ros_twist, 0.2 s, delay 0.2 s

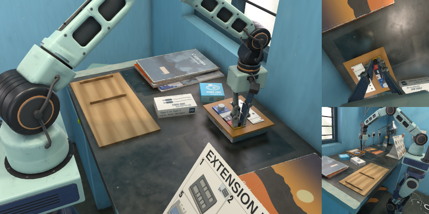R 618 50 71, 0 1 -100, -99 13 0, 15. Base. Camera 63 -614 705, 32 75 -58, 92 -40 0

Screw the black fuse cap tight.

twist: {linear: {x: 0.000, y: 0.000, z: 0.000}, angular: {x: 0.02, y: 0.01, z: -0.56}}
gripper: {position: 0.009}
cmd_vel: {linear: {x: 0.000, y: 0.000}, angular: {z: 0.00}}
